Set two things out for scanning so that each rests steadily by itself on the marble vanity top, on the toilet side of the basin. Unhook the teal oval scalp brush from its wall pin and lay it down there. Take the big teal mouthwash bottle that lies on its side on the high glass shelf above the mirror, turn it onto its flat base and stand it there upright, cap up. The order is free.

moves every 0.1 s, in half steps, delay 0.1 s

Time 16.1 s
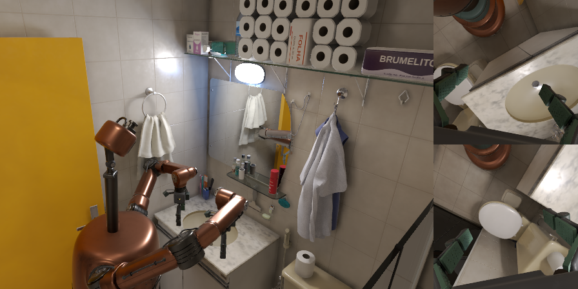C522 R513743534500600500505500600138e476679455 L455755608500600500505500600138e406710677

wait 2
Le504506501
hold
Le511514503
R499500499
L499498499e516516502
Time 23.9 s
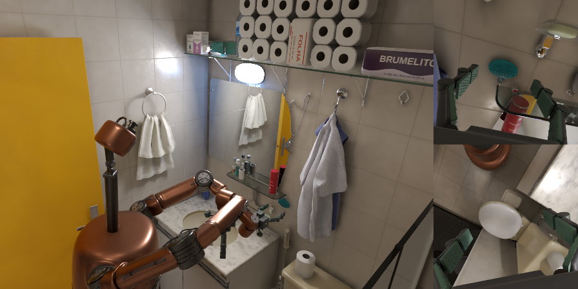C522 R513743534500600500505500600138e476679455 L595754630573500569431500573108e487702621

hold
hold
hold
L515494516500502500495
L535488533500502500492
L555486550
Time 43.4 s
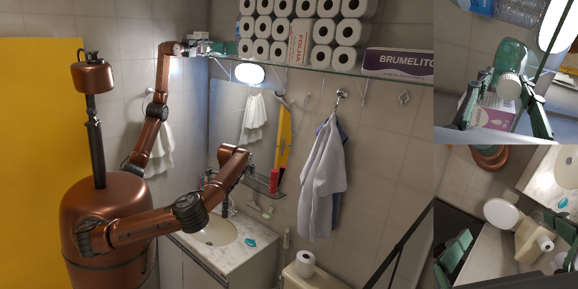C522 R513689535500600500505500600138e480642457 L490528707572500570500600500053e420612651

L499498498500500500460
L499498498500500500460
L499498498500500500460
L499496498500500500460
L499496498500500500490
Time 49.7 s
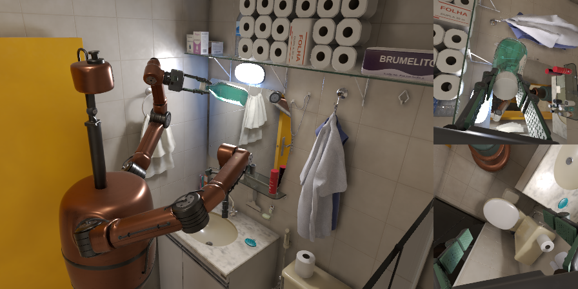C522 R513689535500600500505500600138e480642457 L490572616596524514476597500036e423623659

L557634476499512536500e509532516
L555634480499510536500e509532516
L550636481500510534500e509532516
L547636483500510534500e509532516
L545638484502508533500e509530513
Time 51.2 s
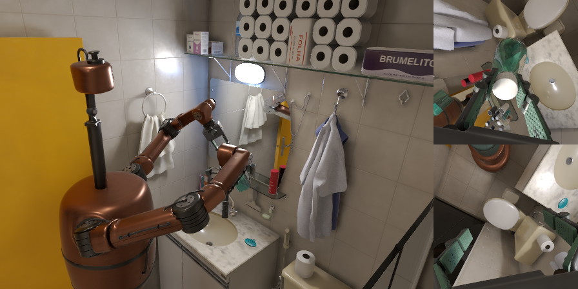C522 R513689535500600500505500600138e480642457 L519658607550586501414550510036e435641664

L525640489503504525500e535532497
L523640488503504525500e538534494
L521640487502504523500e540536493
L521642487502504523500e543540491
L518642487503502520500e543540488
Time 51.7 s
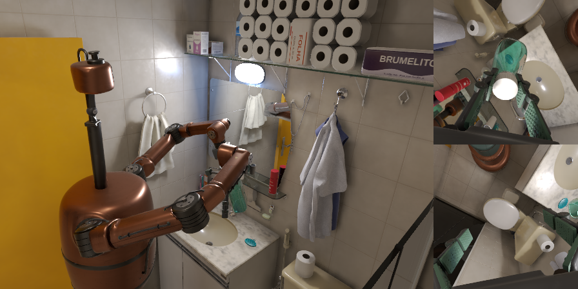C522 R513689535500600500505500600138e480642457 L525687605532595502406532514036e443647663

L515642487503502520500e545544487
L513642488503502520500e545544484
L512640486501502519500e545550484
L512642486503502518500e547552480
L511642485502502516500e546554478
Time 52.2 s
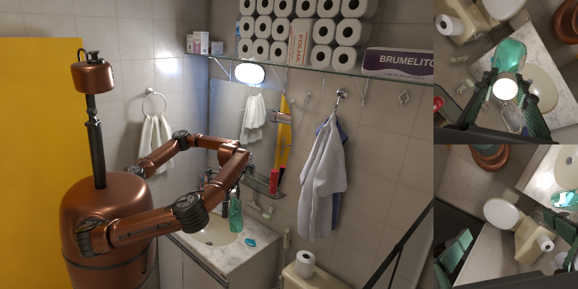C522 R513689535500600500505500600138e480642457 L529717603517598503403517515036e452657660

L508642484502502516500e545556477
L507640485502502513500e544560475
L504632485501502512500e539558476
L503620488502502509500e532552479
L501596492e524542482
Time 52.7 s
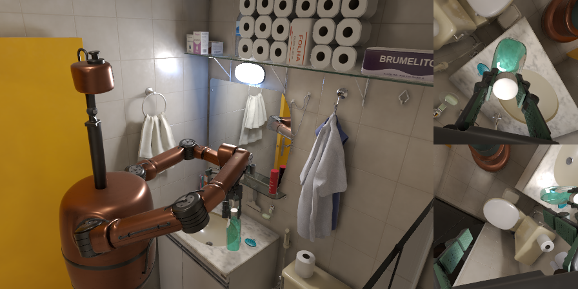C522 R513689535500600500505500600138e480642457 L531746600506600504402506517036e462668656

L499574496e516534488
L498554497500500500500e510526493
L496542498e506520495
L496532498e506516495
L497524500e505514496
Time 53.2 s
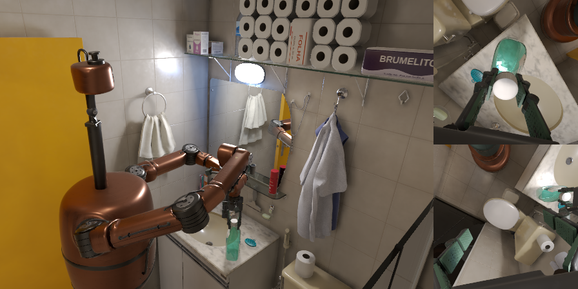C522 R513689535500600500505500600138e480642457 L531762600505600505402504517036e465676653

L499510498e503508498
Le502504499
L497496500498500501500
hold
hold
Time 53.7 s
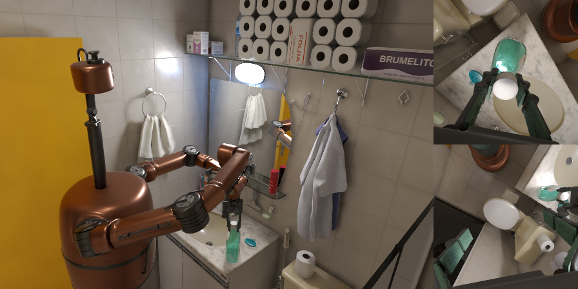C522 R513689535500600500505500600138e480642457 L531765600504600504402503517036e465678653

L499492498498500501500
hold
L498492497
L498492497498500501500
Le500494497
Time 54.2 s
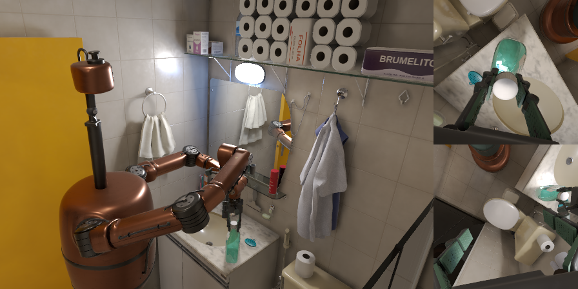C522 R513689535500600500505500600138e480642457 L531765600503600503401503517036e465678653

L499492498498500501500
hold
hold
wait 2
L497494500498500501500
L498496501
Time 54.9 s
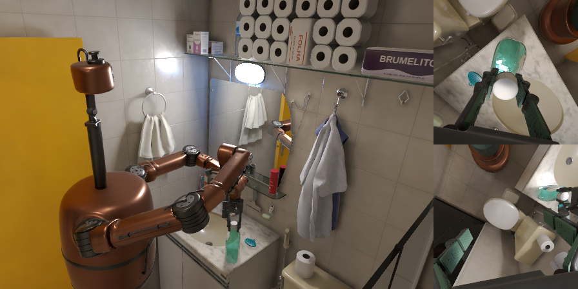C522 R513689535500600500505500600138e480642457 L531765600503600503401502517036e465678653

hold
hold
hold
L498502501500500500529
hold
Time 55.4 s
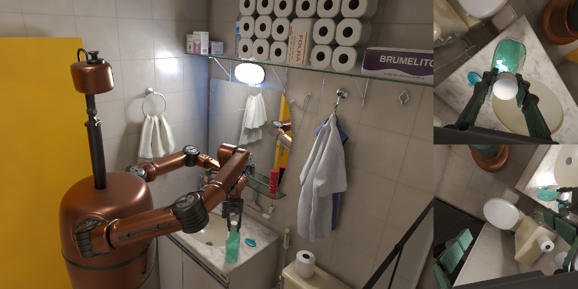C522 R513689534500600500505500600138e480642457 L531765600502600502401502517036e465678653

hold
L497502500
hold
hold
hold
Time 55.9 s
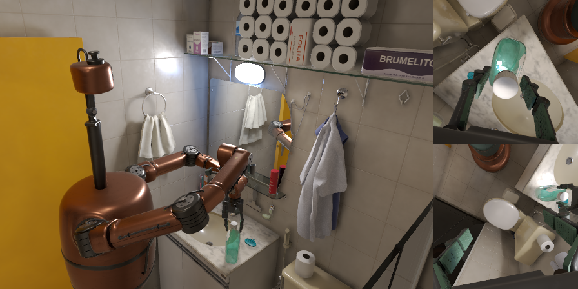C522 R513689535500600500505500600138e480642457 L531765600502600502401502517066e465678653

hold
L500492500500500500506
L500472500
L500442500500500500513
L499410498
L497388500500500500512
